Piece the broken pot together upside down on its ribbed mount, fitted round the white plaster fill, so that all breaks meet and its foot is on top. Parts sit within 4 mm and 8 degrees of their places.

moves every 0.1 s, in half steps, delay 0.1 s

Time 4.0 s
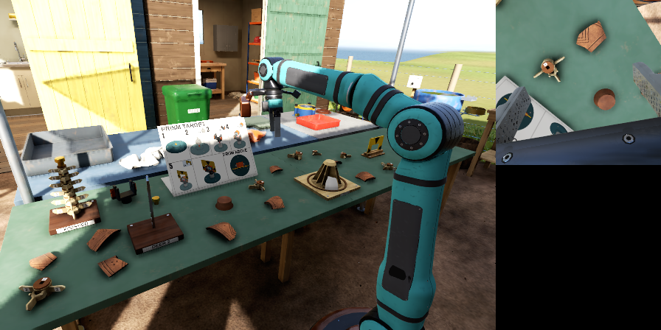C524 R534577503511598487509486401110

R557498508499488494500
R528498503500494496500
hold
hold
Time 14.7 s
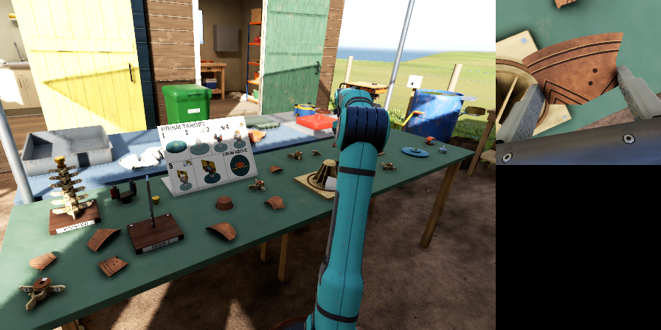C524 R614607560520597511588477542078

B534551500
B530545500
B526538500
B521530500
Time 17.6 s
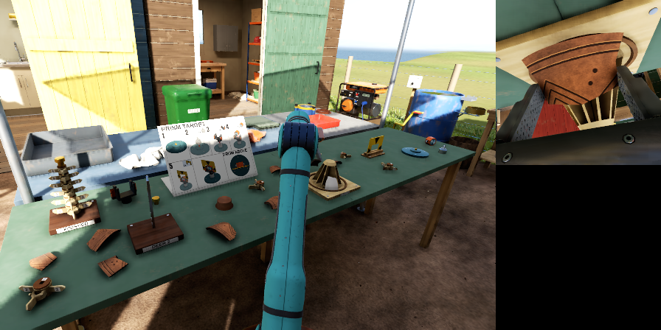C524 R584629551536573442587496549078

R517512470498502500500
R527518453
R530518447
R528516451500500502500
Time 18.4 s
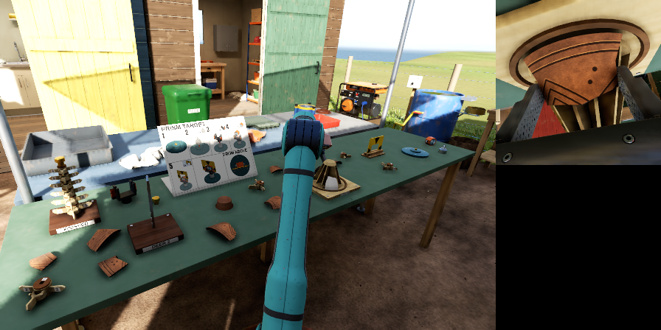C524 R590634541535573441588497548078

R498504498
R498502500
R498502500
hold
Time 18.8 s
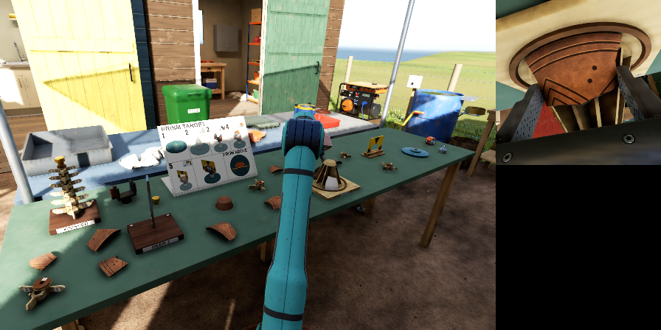C524 R590635541535573441588497548078

R500498498500500500510
hold
hold
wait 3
R487476509
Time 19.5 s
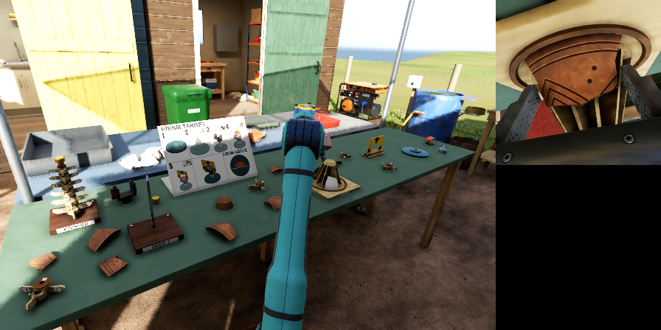C524 R590635541535573441588497548088

R470452517502498502500
R432428517503496508500
R399414507504492515500
R368406489506488521500
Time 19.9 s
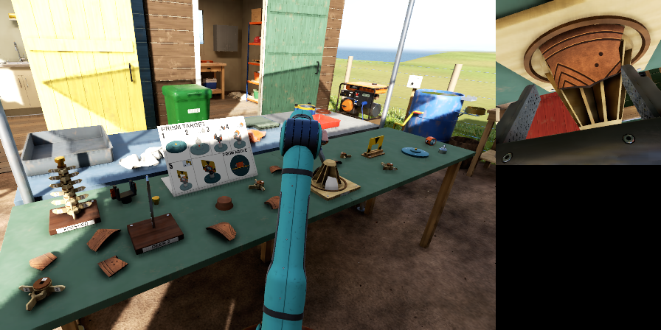C524 R582627543533574442587500550088

R352408477507484523500
R345410467509482523500
R341414460509480523500
R340418452509478523500
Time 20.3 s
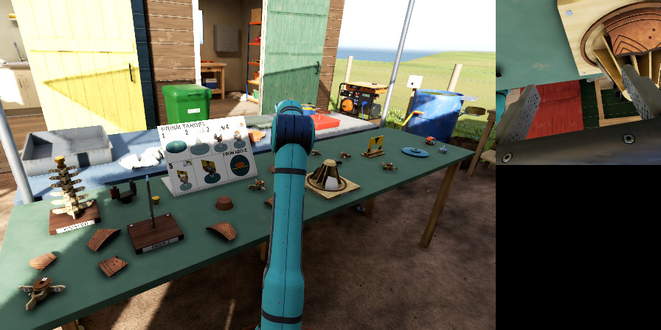C524 R557612539529581449581508558088

R341420446509476523510
R342424438510476521500
R344426434512474521500
R345430426512474521500
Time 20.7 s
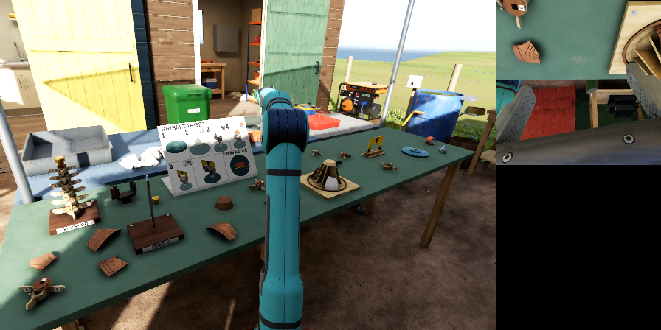C524 R532600531526586457571513569098

R348432421512472521500
R349434415512470521500
R351436409512470521500
R354440403512468519500
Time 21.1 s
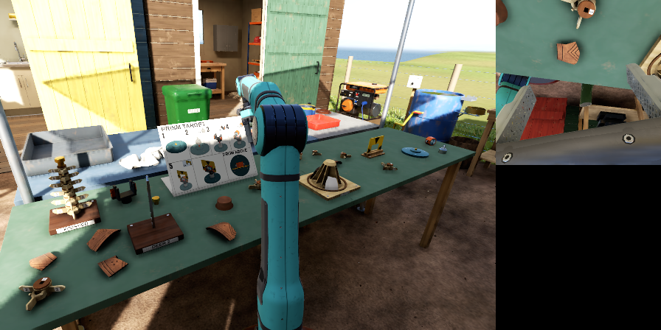C524 R508590518522592467557516581098

R357444397510468519500
R357450389510466519500
R362454386510466521500
R365458378512464521500
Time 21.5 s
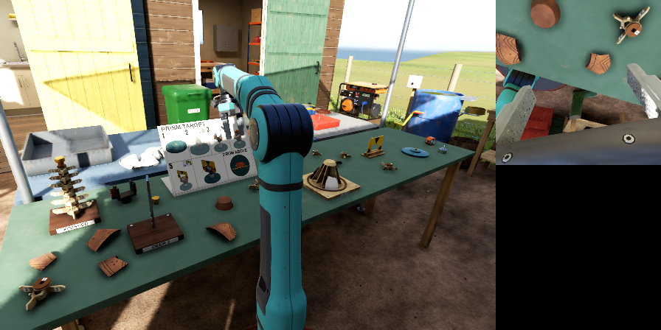C524 R485582501518595476539515591098

R369462375512462521500
R372468369510462519500
R374472365510460519500
R379480360510460519500
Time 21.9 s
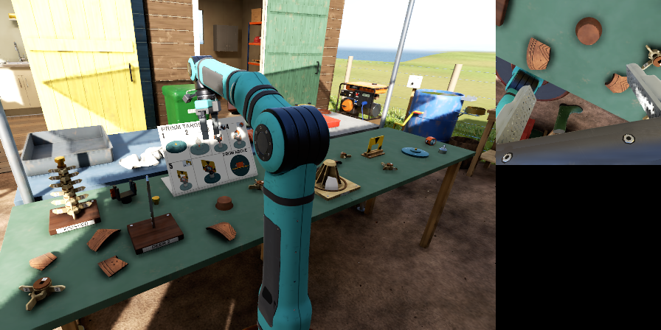C524 R464576481512598485518513598098

R383486356510458521500
R388496351508456521500
R392502349508454521500
R394514347508452519500
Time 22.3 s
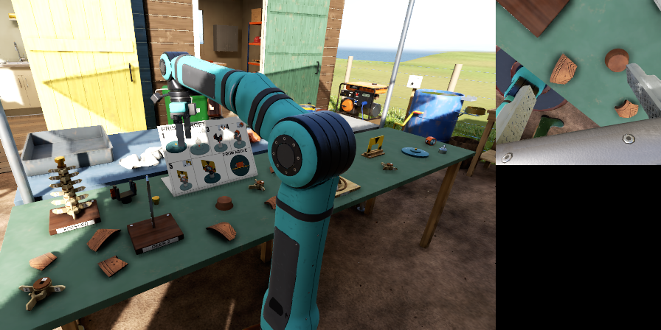C524 R446575458505600492493508599098

R396522348506452519500
R401536346506452517500
R402546348504452515500
R406562351503452512500
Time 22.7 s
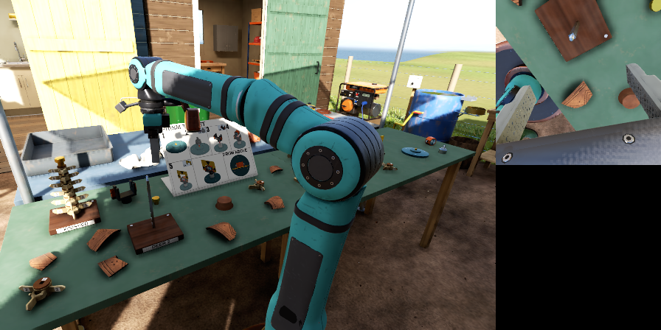C524 R430580433498600497466502594098

R410574355503452510500
R415590364501454508500
R420604370501456506500
R427620383500460504500
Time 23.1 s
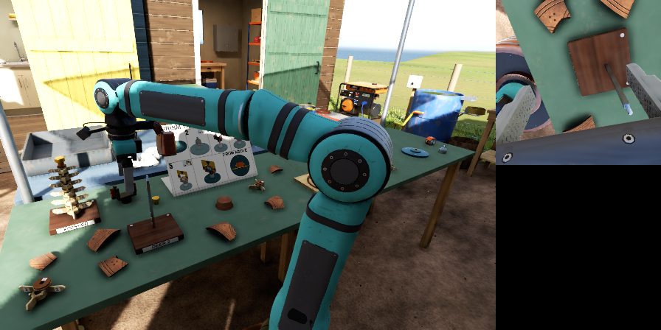C524 R416593411494600497443499582098

R435634396500464500500
R449644418498472498500
R464644440498478498500
R482626464
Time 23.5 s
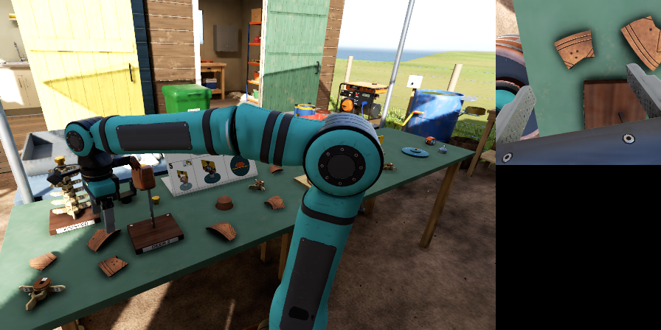C524 R406615397496600496430500571098

R494598481
R501560492
hold
R504508498500500500500
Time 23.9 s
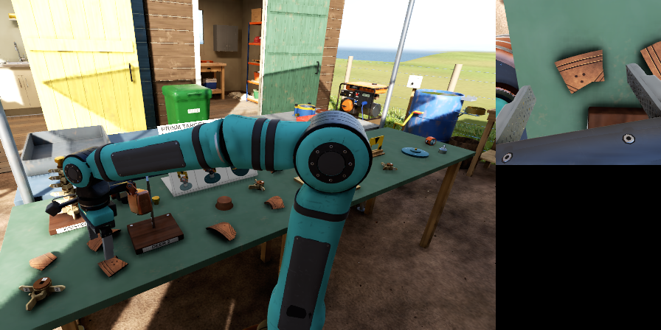C524 R405628394496600495428500569098

hold
R502498500
hold
hold
R502498500
R502498502
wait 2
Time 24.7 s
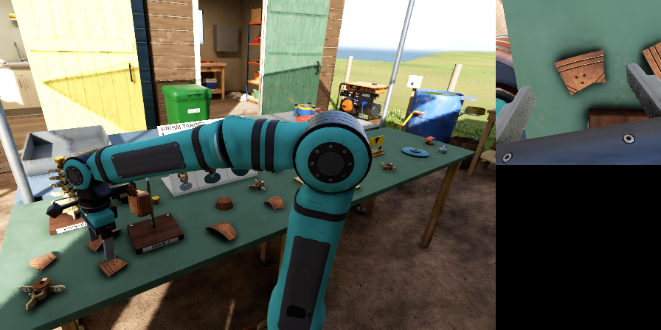C524 R405628395496600495428500569098

hold
hold
R511510507
R520524516
R527546525
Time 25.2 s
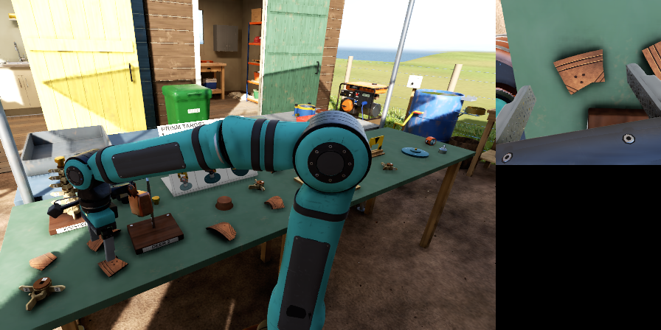C524 R406629396496600495428500569098

R527560525500498502500
R520568518
R511568509
R504558502
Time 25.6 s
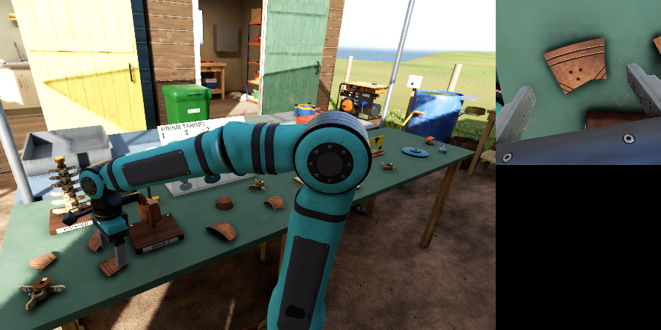C524 R410640399495600495427500568098

R502544498
R502526498
hold
hold
